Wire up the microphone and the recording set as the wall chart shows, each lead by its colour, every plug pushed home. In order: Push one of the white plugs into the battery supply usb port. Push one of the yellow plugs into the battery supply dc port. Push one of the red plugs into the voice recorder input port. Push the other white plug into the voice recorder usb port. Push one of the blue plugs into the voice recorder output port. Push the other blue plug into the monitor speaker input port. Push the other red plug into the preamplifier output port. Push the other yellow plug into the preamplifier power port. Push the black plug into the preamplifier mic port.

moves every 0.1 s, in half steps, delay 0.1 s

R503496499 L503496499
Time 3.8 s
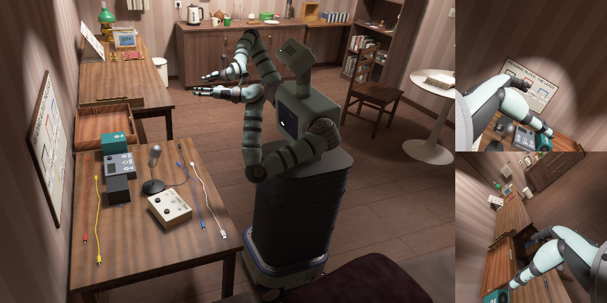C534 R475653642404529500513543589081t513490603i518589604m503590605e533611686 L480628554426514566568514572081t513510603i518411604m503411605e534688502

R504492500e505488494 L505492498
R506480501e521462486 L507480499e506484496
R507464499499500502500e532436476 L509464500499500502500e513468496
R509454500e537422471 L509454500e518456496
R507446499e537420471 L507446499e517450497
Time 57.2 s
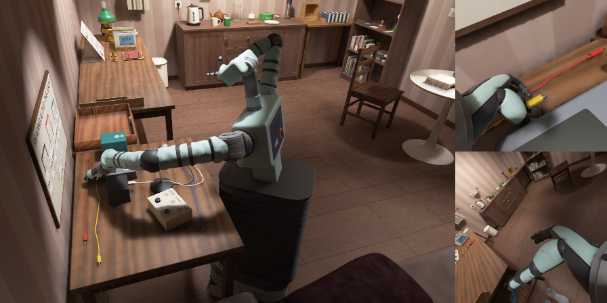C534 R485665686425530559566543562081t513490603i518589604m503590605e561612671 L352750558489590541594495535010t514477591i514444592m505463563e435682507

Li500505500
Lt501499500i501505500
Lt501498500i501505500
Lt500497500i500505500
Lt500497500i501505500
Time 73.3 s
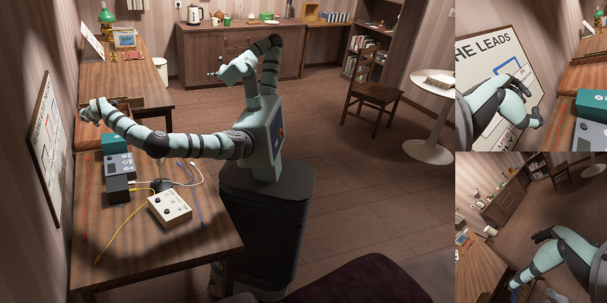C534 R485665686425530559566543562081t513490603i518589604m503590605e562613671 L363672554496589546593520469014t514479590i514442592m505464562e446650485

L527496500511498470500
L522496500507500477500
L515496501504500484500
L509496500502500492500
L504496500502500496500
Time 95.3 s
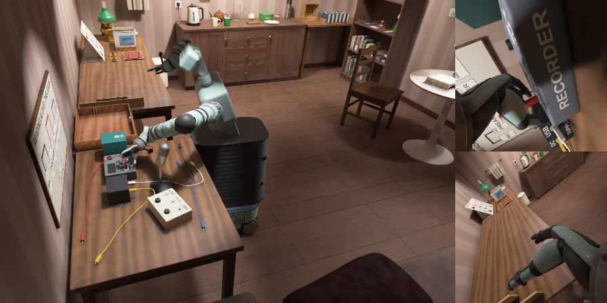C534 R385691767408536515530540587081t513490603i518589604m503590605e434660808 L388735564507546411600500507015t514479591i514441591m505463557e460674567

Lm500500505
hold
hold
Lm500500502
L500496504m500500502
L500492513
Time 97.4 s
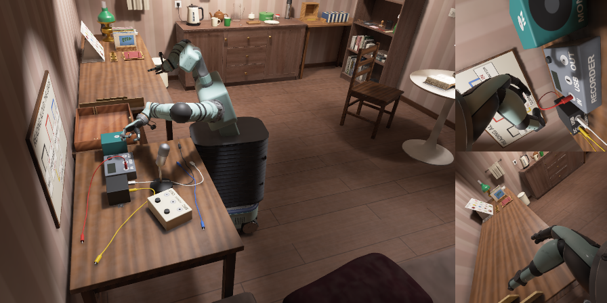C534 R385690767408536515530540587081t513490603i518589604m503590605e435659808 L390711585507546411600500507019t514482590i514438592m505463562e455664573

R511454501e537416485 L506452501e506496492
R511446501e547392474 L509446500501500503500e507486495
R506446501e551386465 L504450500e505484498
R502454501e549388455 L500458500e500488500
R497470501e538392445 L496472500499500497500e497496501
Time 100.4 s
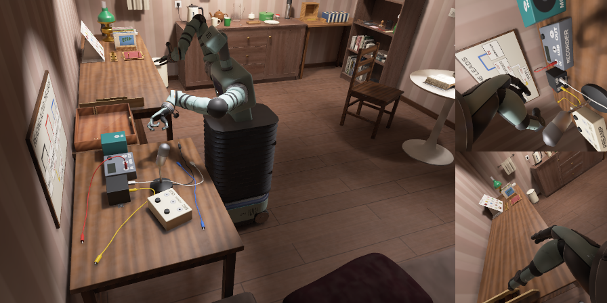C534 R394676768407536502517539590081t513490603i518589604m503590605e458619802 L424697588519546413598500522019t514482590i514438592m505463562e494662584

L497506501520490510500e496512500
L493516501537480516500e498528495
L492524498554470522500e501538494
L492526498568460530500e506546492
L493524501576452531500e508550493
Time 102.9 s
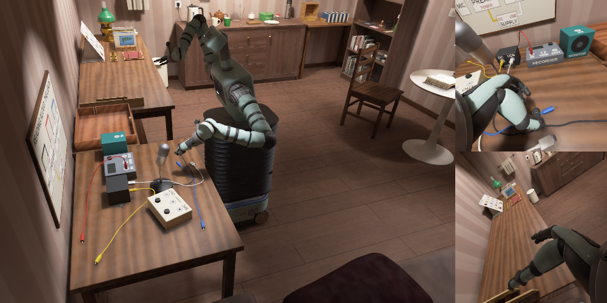C534 R394676768407536502517539590081t513490603i518589604m503590605e458619802 L454728588473584546577490563019t514482590i514438592m505463562e553704589

L562538497513506518500
L553532497511506514500
L538524499506504510500
L524514501504502504500
hold
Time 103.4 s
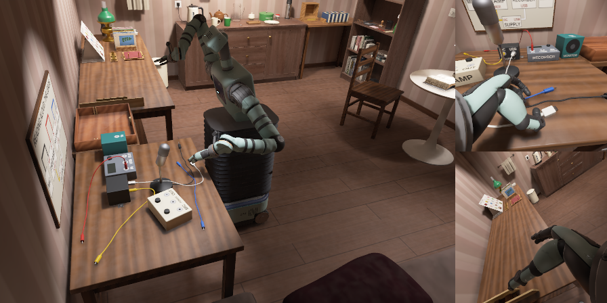C534 R394676768407536502517539590081t513490603i518589604m503590605e458619802 L468737588463575555581496559019t514482590i514438592m505463562e568720606

L504500502
L501498503500500500500
hold
hold
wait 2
L496504509500498500500
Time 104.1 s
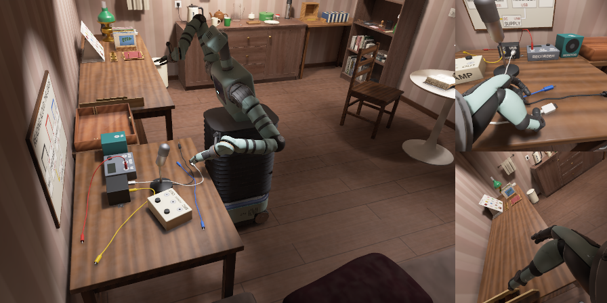C534 R394676768407536502517539590081t513490603i518589604m503590605e458619802 L468737588463574556581496559019t514482590i514438592m505463562e569720607

L489516517498496499500e491520509
L483528525496496498500e488528514
L479536532497496496500e487530516
L481536529498496499500e487528516
L488534519t500497500i500503500e490524515
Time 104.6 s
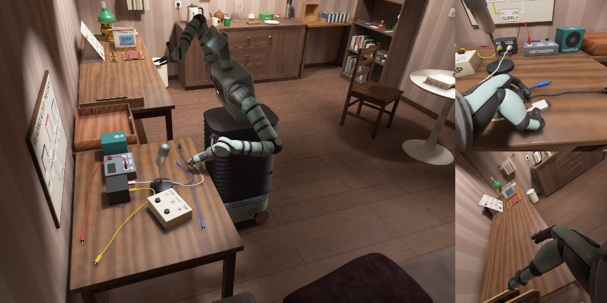C534 R394676768407536502517539590081t513490603i518589604m503590605e458619802 L464745593463576554579496561019t514482590i514438592m505463562e566726610

L495524511t500495500i500505500e492516512
L499514506i500505500e494510508
L501506503i500505500e496506504
Li501505500
L501502503501500498500t500499500i501505500
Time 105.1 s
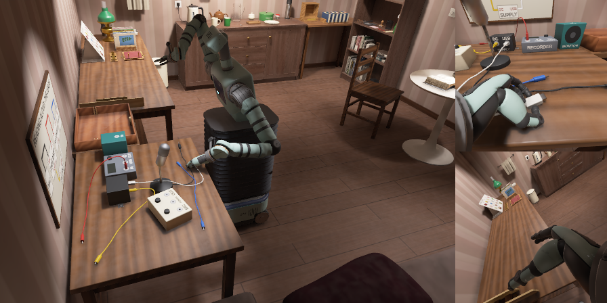C534 R394676768407536502517539590081t513490603i518589604m503590605e458619802 L462750595462576553578496562011t514477590i514444592m506463561e565730613

Lt501498500i501505500
Lt500497500i500505500
Lt500497500i500506500
Lt500501500i500501499
Lt501493497i502509495
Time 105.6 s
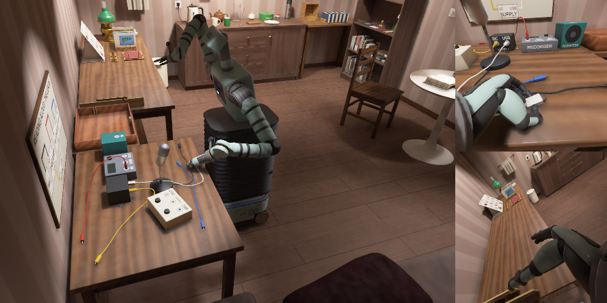C534 R394676768407536502517539590081t513490603i518589604m503590605e458619802 L462750595462576553578496562007t514475591i515448593m506464561e565729613

Lt502484492i504516490m500500498
Lt502479488i504520486m500500497
hold
L503498504m500500497
L501492503498500499500i504520487
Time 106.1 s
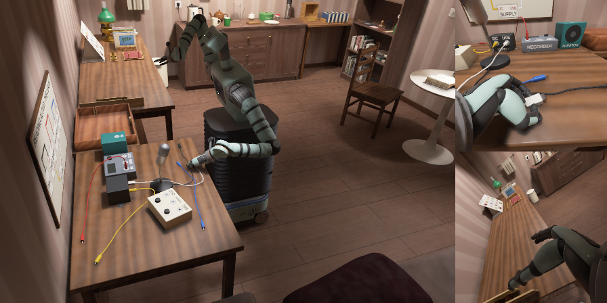C534 R394676768407536502517539590081t513490603i518589604m503590605e458619802 L462750595462576553578496562006t514474590i515448592m506464558e565730613

L496480500496500498500m500500497
L489462499493502496500t503482490i504520487
L486448497487502494500t502486493i503516490m500500498
L480444495483502489500t502491496i502512494m500500498
L475444492478504487500t502489495i503514493e465458440
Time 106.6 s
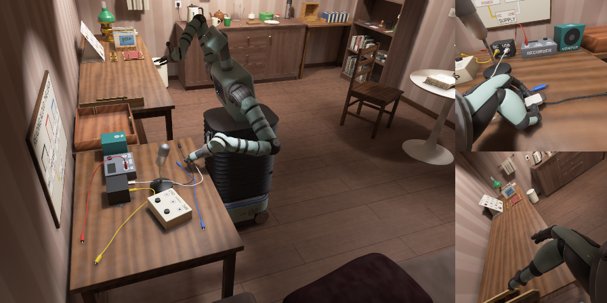C534 R394676768407536502517539590081t513490603i518589604m503590605e458619802 L460742594466581547579497561005t514473590i515448592m506463555e564725607

L467448490471506486500t502490495i503513493m500499498
L460452491470506485500t501491496i501511494
L455456491470504485500
L451460491470504485500
L447462489468506484500t502489495i500512493
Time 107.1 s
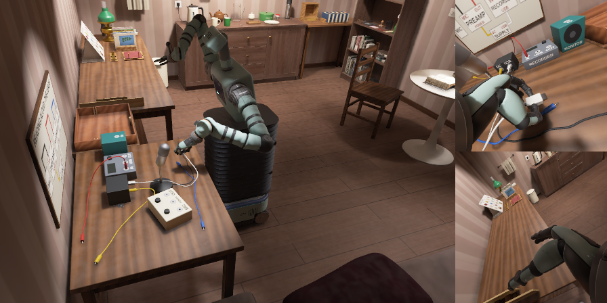C534 R394676768407536502517539590081t513490603i518589604m503590605e458619802 L449730590481595524582501558006t514474590i517449593m506462552e550710590

L445466488468506484500t502487494i501514492e414442462
L441470488470506485500t502485492i501515490e411456471
L439472487470504485500t502483491i502517489e407468480
L437476488470504485500t503481489i504519487e403488492
L434480489470506485500t503480488i504520486e401504502
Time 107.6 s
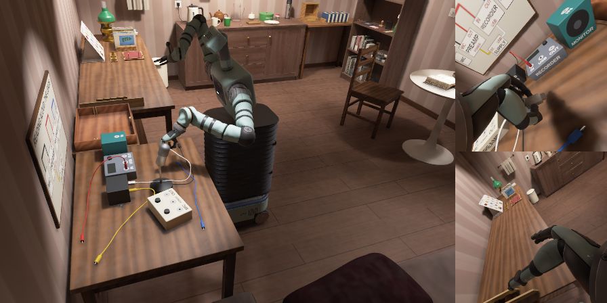C534 R394676768407536502517539590081t513490603i518589604m503590605e458619802 L433722585498600495585504553006t514474590i515449592m506462552e527695580

L433484491470506485500e399514510
L432488493470506485500
L431490495470508485500i504519487
L433494496468508484500
L435498496467506486500
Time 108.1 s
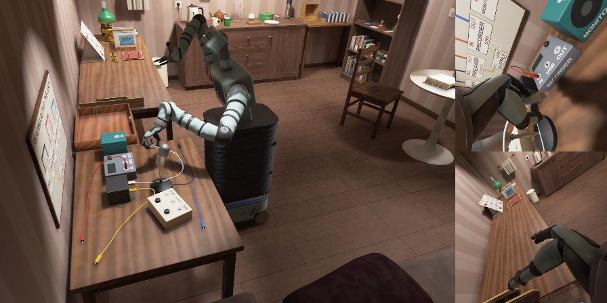C534 R394676768407536502517539590081t513490603i518589604m503590605e458619802 L414719581513593466588505547005t515474590i515450592m506462552e500697582

L436500497467506486500
L438504498468508484500
L441508497470508485500
L446510500470506485500
L450512502470506485500
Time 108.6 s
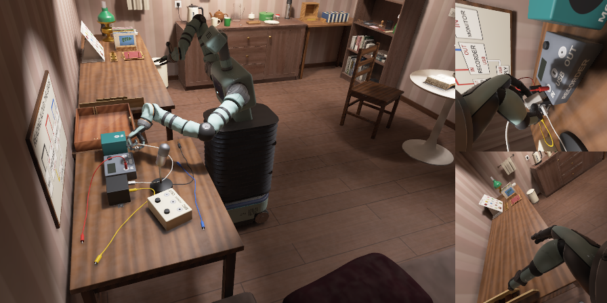C534 R394676768407536502517539590081t513490603i518589604m503590605e458619802 L397719578524576440591504541005t515474590i515450592m506462552e480698591

L454516502470508485500
L460520504469508482500
L466526505470508483500
L470528505473508487500
L479526505480506490500
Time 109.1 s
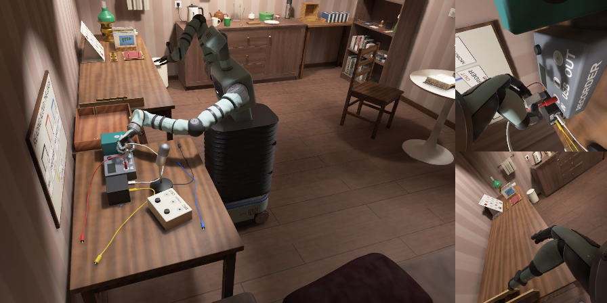C534 R394676768407536502517539590081t513490603i518589604m503590605e458619802 L386724576531551420593501536005t515474590i515450592m506462552e467698602

L487520507487504494500
Lt502481488i503518489
L503504504498502499500t502485492i503514493
Lt501490494i501510495m500499499
Lt501490495i502509496
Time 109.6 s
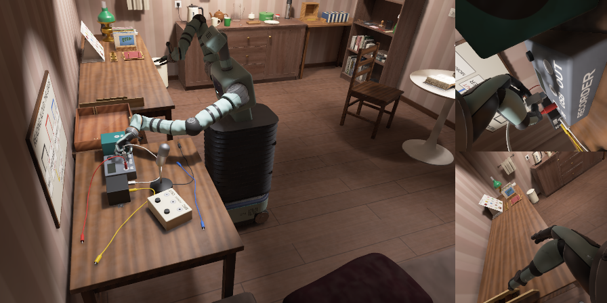C534 R394676768407536502517539590081t513490603i518589604m503590605e458619802 L383727577531542415594500534005t515474591i515449592m506462552e464699606

L502498501
Lm500500501
hold
hold
L502500501496500500500
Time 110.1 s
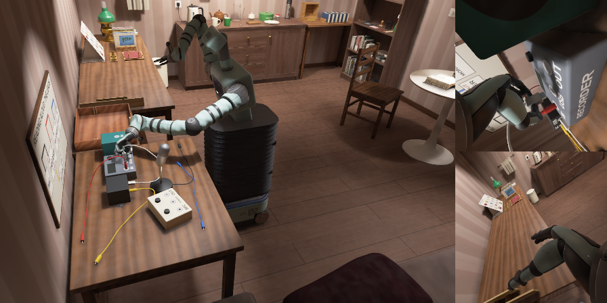C534 R394676768407536502517539590081t513490603i518589604m503590605e458619802 L383727577531542415594500534006t515474590i515449592m506462552e464699606

L502504501488500501500
L503504499487498503500
L503506499488498501500
L502506501493500501500
L502506501
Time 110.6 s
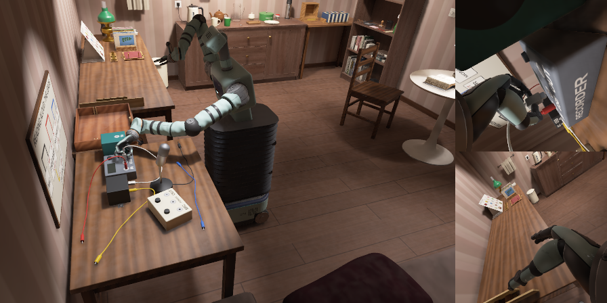C534 R394676768407536502517539590081t513490603i518589604m503590605e458619802 L383729577531534411594504535006t515474590i515449592m505462553e463701607

L504506500
L504506500500502500500
L502504501500512500500
L502504501500518500500e516492477
L503504499500500500500
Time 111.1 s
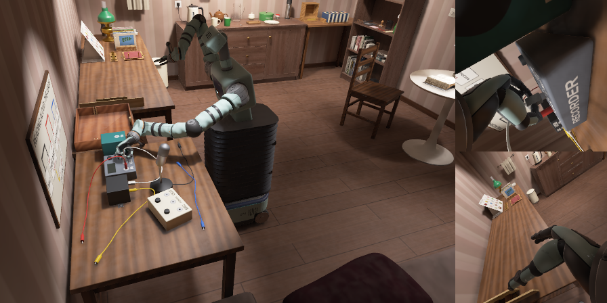C534 R394676768407536502517539590081t513490603i518589604m503590605e458619802 L383731577526534410596504529006t515474590i515449592m505462553e464702606

L501502498500478500500t501488494i502512493
L498500499500472500500t502486493i502514492
L500500500500478500500t503484492i503515491
L501502503500498500500t503483491i503518488
L500502504499514497500t503481490i502519487
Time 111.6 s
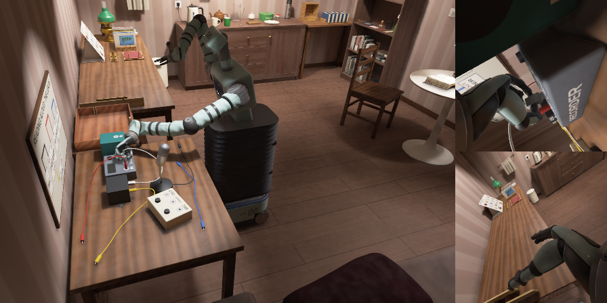C534 R394676768407536502517539590081t513490603i518589604m503590605e458619802 L383732576536535413592505540006t513474590i515449592m505462553e461702611

L502500501499512497500t504480489i505520487
hold
hold
hold
hold
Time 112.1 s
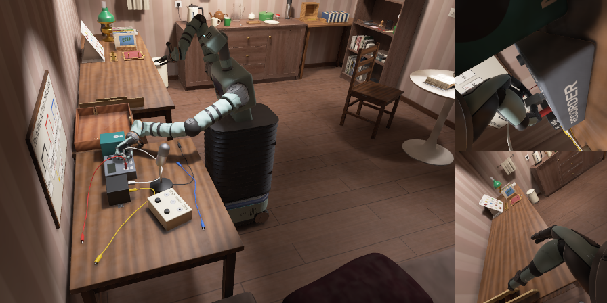C534 R394676768407536502517539590081t513490603i518589604m503590605e458619802 L383732577531534411594504535006t513474590i515450592m505462553e462702609

L504506502
L506512501
L504518502
L504524502
R499498497 L504526502
L504526502
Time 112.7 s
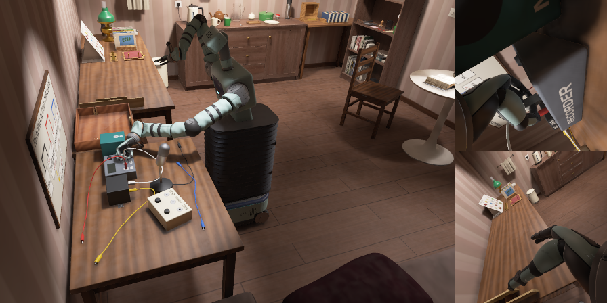C534 R394676768407536502517540590081t513490603i518589604m503590605e458619802 L384733577531533411594505535005t511473590i515449592m505462553e462703609

L505520503
hold
hold
L504502502
L502494501
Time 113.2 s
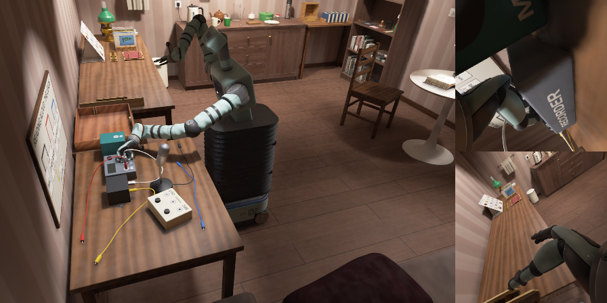C534 R394676768407536502517539590081t513490603i518589604m503590605e458619802 L384736577531534411594505535005t511473590i515449592m505462553e463704610

L502484501
L502484501
Lt502481489i504518488
Lt502479487i504518486
hold
